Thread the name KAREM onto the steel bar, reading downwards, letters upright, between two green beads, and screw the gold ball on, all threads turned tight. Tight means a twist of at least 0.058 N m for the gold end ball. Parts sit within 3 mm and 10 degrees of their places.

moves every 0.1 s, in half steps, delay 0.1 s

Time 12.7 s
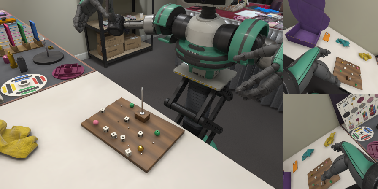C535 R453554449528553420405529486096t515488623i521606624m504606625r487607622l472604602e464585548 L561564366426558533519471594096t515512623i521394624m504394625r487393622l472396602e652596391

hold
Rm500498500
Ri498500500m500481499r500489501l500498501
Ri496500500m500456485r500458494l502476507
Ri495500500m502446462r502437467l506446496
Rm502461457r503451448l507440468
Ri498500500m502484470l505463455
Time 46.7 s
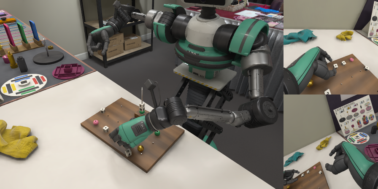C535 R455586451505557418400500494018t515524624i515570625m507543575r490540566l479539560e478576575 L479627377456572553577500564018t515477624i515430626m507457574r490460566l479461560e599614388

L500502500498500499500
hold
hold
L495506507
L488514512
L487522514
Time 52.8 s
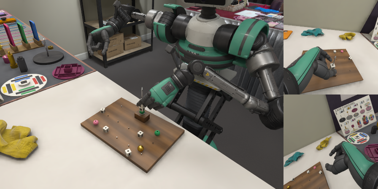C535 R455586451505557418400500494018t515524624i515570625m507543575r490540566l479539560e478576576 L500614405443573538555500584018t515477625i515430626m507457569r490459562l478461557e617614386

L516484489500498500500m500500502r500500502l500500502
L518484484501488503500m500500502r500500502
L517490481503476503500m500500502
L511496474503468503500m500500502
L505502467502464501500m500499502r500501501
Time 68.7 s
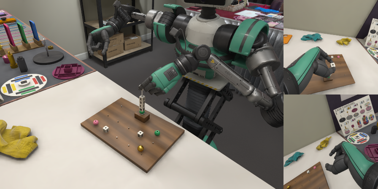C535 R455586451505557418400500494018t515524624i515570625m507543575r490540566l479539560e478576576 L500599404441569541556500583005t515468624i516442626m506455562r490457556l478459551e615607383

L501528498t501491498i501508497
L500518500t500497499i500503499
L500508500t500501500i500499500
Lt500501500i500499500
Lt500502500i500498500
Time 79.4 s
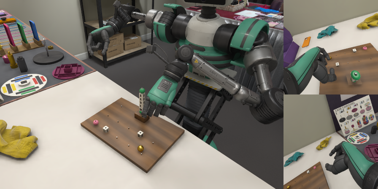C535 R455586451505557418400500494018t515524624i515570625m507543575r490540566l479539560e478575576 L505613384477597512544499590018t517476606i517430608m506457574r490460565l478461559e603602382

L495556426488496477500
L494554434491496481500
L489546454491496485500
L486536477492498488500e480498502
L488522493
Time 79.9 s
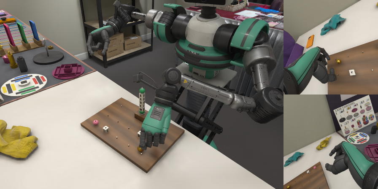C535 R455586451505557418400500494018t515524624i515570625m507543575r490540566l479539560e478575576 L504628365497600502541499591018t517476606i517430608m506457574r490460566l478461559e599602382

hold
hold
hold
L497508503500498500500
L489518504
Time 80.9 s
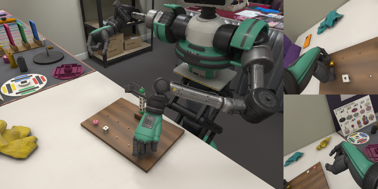C535 R455586451505557418400500494018t515524624i515570625m507543575r490540566l479539560e478576576 L499636365500600500540500592014t517474606i517433608m506457574r490460566l478461559e594603384

Lt500498500i500505500
Li500505500
Lt500497500i500505500
Lt500500499i500501499
Lt501498498i501503498m500500498r500500498l500500498
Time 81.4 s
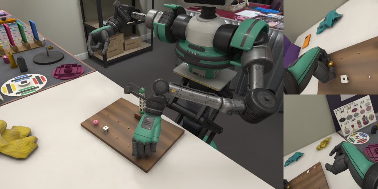C535 R455586451505557418400500494018t515524624i515570625m507543575r490540566l479539560e478576576 L499637366500600500540500592008t517471607i518439608m506457574r490460566l478461559e593604384

Lt501495498i501505497m500500497r500500497l501500497
L500492500m500500497
L499480502t500494498i501506497m500500497r500500497l501499497
L500462511498506499500i501507498m500500497r500500497
L501450522498512499500m500500497l500500498
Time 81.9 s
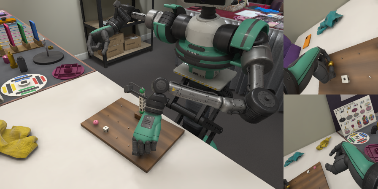C535 R455586451505557418400500494018t515524624i515570625m507543575r490540566l479539560e478576576 L499635366500600500540500592006t518469606i518439607m506457570r490460562l479460556e593603384

L502436540500516500500i501507497m500500497r500500497l500500498
L502430555500520500500
L502428566500520500500m500500497r500499497l500499498e492472494
L503426569500520500500
L503428569501520498500
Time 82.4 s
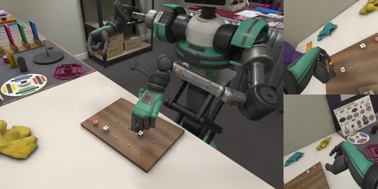C535 R455586451505557418400500493018t515524624i515570625m507543575r490540566l479539560e478576576 L499618377500600499553501585005t518468606i518439608m506457566r491459558l479460553e592598383

L503432569501520498500m500499498r499499499l500499499
L502436571501520498500
L502444571502520501500e478468501
L501460564502518501500m500499500r500499499e488460497
L502476551500514500500e495462496
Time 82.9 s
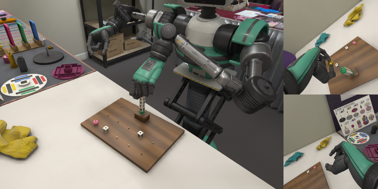C535 R455586451505557418400500494018t515524624i515570625m507543575r490540566l479539560e478576576 L499601396500600500568500573006t518468606i518439608m506456563r490458557l478458551e586591383

L502492536500512500500e499474497
L500504524501510498500e503486497
hold
hold
L500500500502500501500
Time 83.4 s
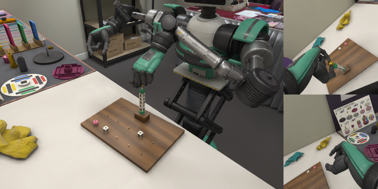C535 R455586451505557418400500494018t515524624i515570625m507543575r490540566l479539560e478575576 L500598405501600499575500566006t518468606i518439608m506455563r490458556l478458551e586584382

hold
hold
L502502501
L503504499
L501506498
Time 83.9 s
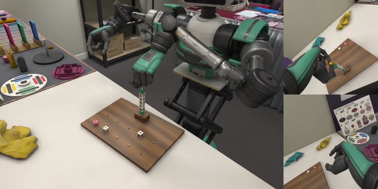C535 R455586451505557418400500494018t515524624i515570625m507543575r490540566l479539560e478575576 L500599405500600500575500566006t518468606i518439608m506455563r490458556l478458551e586585382

L500508500
L500510500
L500510500
hold
hold
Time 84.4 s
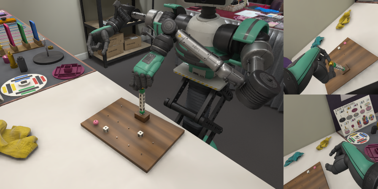C535 R455586451505557418400500494018t515524624i515570625m507543575r490540566l479539560e478575576 L500601405500600500575500566006t518468606i518439608m506455563r490458556l478458551e587586382

hold
L500502500500526500500
L498502499500552500500
L499500497499562502500
L499502497499564502500
L498500499500564500500
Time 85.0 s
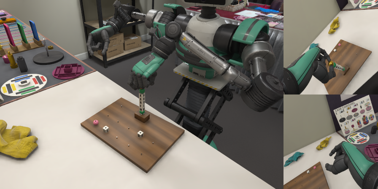C535 R455586451505557418400500493018t515524624i515570625m507543575r490540566l479539560e478575576 L499601405500600500591500541006t518468606i518439608m506455563r490458556l478458551e592588381

L497500501500564500500
L498502499500566500500
L500502500500566500500
L500500500500566500500
L497500501500564500500
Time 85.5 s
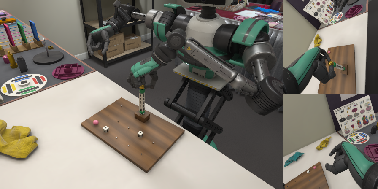C535 R455586451505557418400500494018t515524624i515570625m507543575r490540566l479539560e478575576 L499601405500600500598500482006t518468606i518439608m506455563r490458556l478458551e595591380

L497502501500564500500
L497502501498566499500e468494508
L499500502497566501500
L499500502500566500500
L499500502500564500500
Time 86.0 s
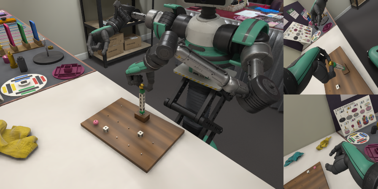C535 R455586451505557418400500494018t515524624i515570625m507543575r490540566l479539560e478576576 L499601405500600500571500429006t518468606i518439608m506455563r490458556l478458551e587591382

L497502501498564499500
L499502502498566499500
L498502504500566500500e453468523
L498502504500564500500e462450518
L501500503498564499500e465440520
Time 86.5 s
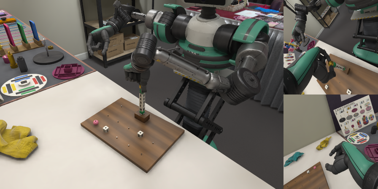C535 R455586451505557418400500494018t515524624i515570625m507543575r490540566l479539560e478575576 L498601406500600501518501402006t518468606i518439608m506455563r490458556l478458551e574586388

L502502501498566499500e462444527
L499502502497566501500t500497499i501506497e462438532
L500502504500560500500t500499500i500502499e469426532
L501502503500554500500t500501500i500499500e475414537
L501502498500538500500t500502500i500499500e484440532
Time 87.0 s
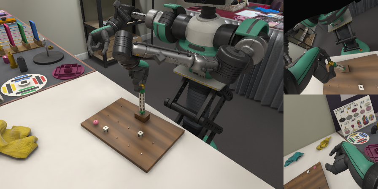C535 R455586451505557418400500494018t515524624i515570625m507543575r490540566l479539560e478575576 L499601406500600500460500409006t518468606i518438608m506455563r490458556l478458551e565568395

L501500498t500503500i500499500
Lt500503500i500498500
Lt499506501i499494499m500501502r500501501l500501501
Lt499506500i499494499m500501505r500503503l500500503
Lt499503500i499496500m500502507r500502506l500501504
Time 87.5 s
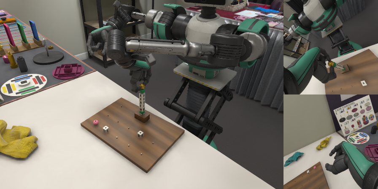C535 R455586451505557418400500493018t515524624i515570625m507543575r490540566l479539560e478575576 L499601406500600500445500416013t518473606i517434608m506455563r490458556l478458551e562561399

Lm500501507l501503504
Lt500500501i500498502m500500505r500500502
Lt501505509i500491511m499499514r500500501
Lt501518517i501478517m498489534r500500502
Lt500529515i504471513m499461548l500500502
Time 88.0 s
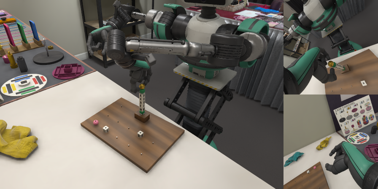C535 R455586451505557418400500494018t515524624i515570625m507543575r490540566l479539560e478575576 L499601406500600500445500416021t517478609i517427612m506457576r490460562l479462556e562561399

Lt500527507i506479505m501441537r500499503
Lt498517500i506491500m502456517r500500502
Lt498508499i503495499m501474502r500500502l500499501
Lm500490499
Ll500499501
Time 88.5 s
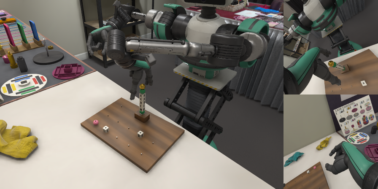C535 R455586451505557418400500494018t515524624i515570625m507543575r490540566l479539560e478575576 L499601406500600500445500416096t516511623i523398626m506400626r490460565l478461558e562561399

hold
L500496500500494500500t499496501i500505500m500505500
L501488498500482500500t499491501i500510500m500511500
L503480497500470500500t500486501i501510500m500513500
L503478497500466500500t500487500i501507499m500513500
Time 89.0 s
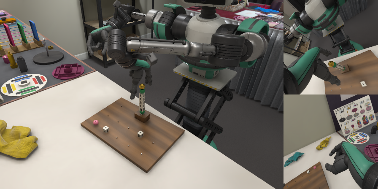C535 R455586451505557418400500494018t515524624i515570625m507543575r490540566l479539560e478575576 L499600406500600500450500413091t515508624i523402627m506400625r490460566l478461559e563561398

L503482497500456500500t500488500i500508499m500513500e540484474
L503490499500434500500t500488500i500511500m500512500e561484459
L503498499500414500500t500487500i500512500m500512500e584488447
L501500498501404503500t500489500i500512500m500512500
L501498498501400503500t500490500i500512500m500511500e600482460
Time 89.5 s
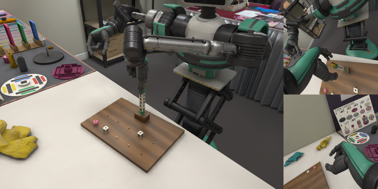C535 R455586451505557418400500493018t515524624i515570625m507543575r490540566l479539560e478575576 L499597405501600499501499400052t515487624i524418625m506421625r490460566l478461559e577557389

L502500501502398501500t500491500i500507500m500505500
L502500501502398501500t500498500i500505500m500503500e591462487
L500496500501398503500t500497500i500503500
L501498503499400502500m500502500e562434518
L501500503499402502500t500499500m500501500
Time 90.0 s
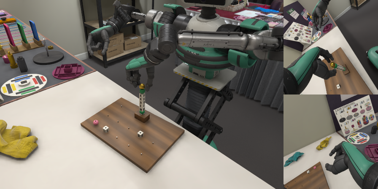C535 R455585451505557418400500493018t515524624i515570625m507543575r490540566l479539560e478575576 L499597405501600500581499442031t515477624i524431625m506431625r490460566l478461559e600549384

L499498502499402502500t500499500e525406554
L499500502502404501500
L502500501500406500500
L502500501500406500500e468430573
L500498500498404499500e456470542
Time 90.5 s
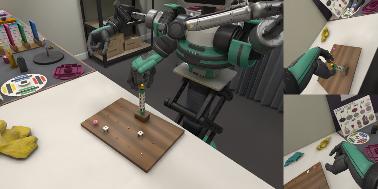C535 R455586451505557418400500493018t515524624i515570625m507543575r490540566l479539560e478575576 L499597405500600501596500526028t515475625i524432625m506432625r490460566l478461559e604526398

L498498499498400499500e442502514
L499498497500398500500e428522501
L498498499500398500500
L497500501500398500500e414520524
L498498504501396498500e412540512
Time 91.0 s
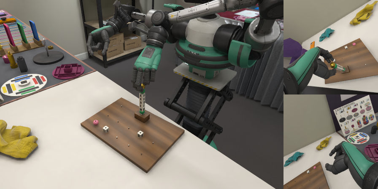C535 R455586451505558418400500494018t515524624i515570625m507543575r490540566l479539560e478575575 L499597405499600501538500592028t515475625i524432625m506432625r490460566l478461559e589524405

L501500503502396496500
L502502501502398496500
L501502503501398498500
L500502504501402498500
L499500502501410498500e445548516
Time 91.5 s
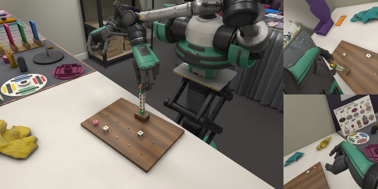C535 R455586451505557418400500494018t515524624i515570625m507543575r490540566l479539560e478576575 L499596405499600500447500585028t515475625i524432625m506432625r490460566l478461559e568533412

L500500500500442500500
hold
hold
hold
L502500501500498500500t500497500i500503500m500502500
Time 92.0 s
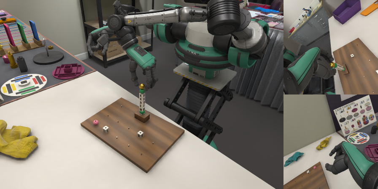C535 R455586451505557418400500494018t515524624i515570625m507543575r490540566l479539560e478576576 L499597405500600500416500554028t515475625i524432625m506432625r490460566l478461559e561540414

L500500500501494498500t500495500i500505500m500504500
Lt500495500i500505500m500504500
Lt500495500i500505500m500505500
Lt500495500i500505500m500504500
L502498501499506502500t500495500i500506500m500505500
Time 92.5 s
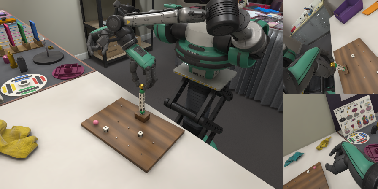C535 R455586451505557418400500494018t515524624i515570625m507543575r490540566l479539560e478576576 L499597405501600500415500552017t515469625i524437626m506437625r490460566l478461559e560540414

L502500501499540502500t500498500i500501500m501500500
L501500498500576500500t500493498i499503499m500502499r500500499
L503500499500596500500t501487496i499505498m500504498r500500497l501500497
L502500501500602500500t501485495i498507497m500507497
L502498501500604500500m500507497r500500497
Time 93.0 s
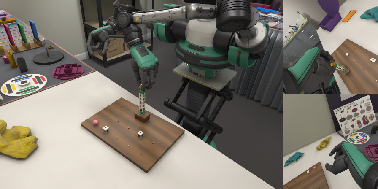C535 R455586451505557418400500493018t515524624i515570625m507543575r490540566l479539560e478576576 L499597405500600500448500585013t515467625i524439626m506438625r490460565l478461559e568535409

L500498500500604500500t501485495i498509497m500508497r500500497l501500498
L500498500500604500500r500500497l501500498
L500500500500604500500r500500497l500500498e584516442
L503500499499604502500r500500497l500500498
L503500499499604502500e582538446
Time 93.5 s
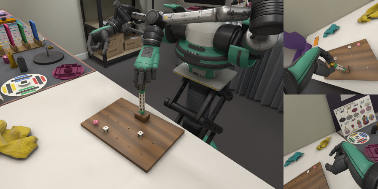C535 R455586451505557418400500493018t515524624i515570625m507543575r490540566l479539560e478576576 L499597405501600500541500591012t515466624i524440625m507439625r490460560l479460555e588535395

L501500498500604500500r500499498l500499498
L500500500501604498500
L499502497503602499500e541558465
L499500497502602501500r499499499l500499499
L499500497502602501500e494574473
